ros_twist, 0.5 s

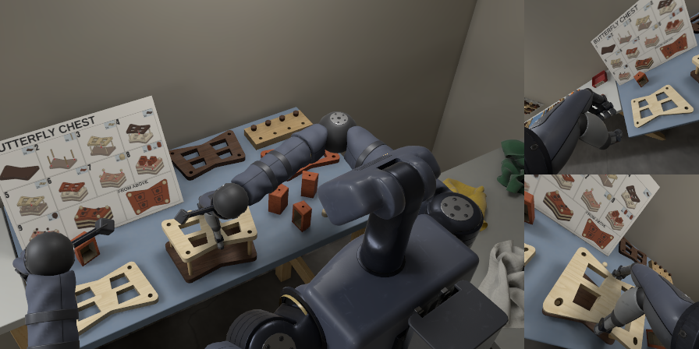R 478 85 99, 0 0 -100, 98 -22 0, 92, tips 14 -9 124, 24 98 125, 6 99 126, -10 43 56, -22 42 51. L 421 450 252, 0 0 -100, -100 -10 0, 31, tips 15 -24 124, 21 -70 125, 4 -70 125, -12 -71 122, -27 -72 109. Base. Camera -297 500 1147, 57 -42 -71, -58 -81 1

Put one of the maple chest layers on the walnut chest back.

right_twist: {linear: {x: 0.001, y: 0.001, z: -0.046}, angular: {x: 0.00, y: 0.00, z: 0.00}}
right_gripper: {position: 0.077}
right_thumb: {thumb_x: 0.000, thumb_y: 0.000, thumb_z: 0.000}
right_index: {index_x: 0.000, index_y: 0.000, index_z: 0.000}
right_middle: {middle_x: 0.000, middle_y: 0.000, middle_z: 0.000}
right_ring: {ring_x: 0.000, ring_y: 0.000, ring_z: 0.000}
right_little: {little_x: 0.000, little_y: 0.000, little_z: 0.000}
left_twist: {linear: {x: 0.000, y: 0.000, z: 0.000}, angular: {x: 0.00, y: 0.00, z: 0.00}}
left_gripper: {position: 0.031}
left_thumb: {thumb_x: 0.000, thumb_y: 0.000, thumb_z: 0.000}
left_index: {index_x: 0.000, index_y: 0.000, index_z: 0.000}
left_middle: {middle_x: 0.000, middle_y: 0.000, middle_z: 0.000}
left_ring: {ring_x: 0.000, ring_y: 0.000, ring_z: 0.000}
left_little: {little_x: 0.000, little_y: 0.000, little_z: 0.000}
cmd_vel: {linear: {x: 0.000, y: 0.000}, angular: {z: 0.000}}
